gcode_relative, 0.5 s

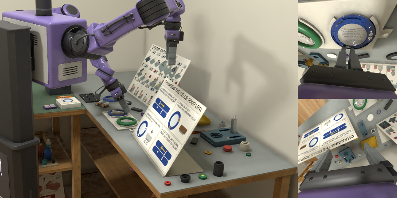R 431 -322 337, 0 0 -100, 68 73 0, 94. L 465 -36 34, 40 -30 -86, 59 80 0, 13. Base. Camera -912 -1469 742, 69 65 -31, 69 -72 4

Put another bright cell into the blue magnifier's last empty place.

T2 G91 G1 X11.0 Y53.2 Z38.1 A-0.4 B1.5 C19.5 S12.9
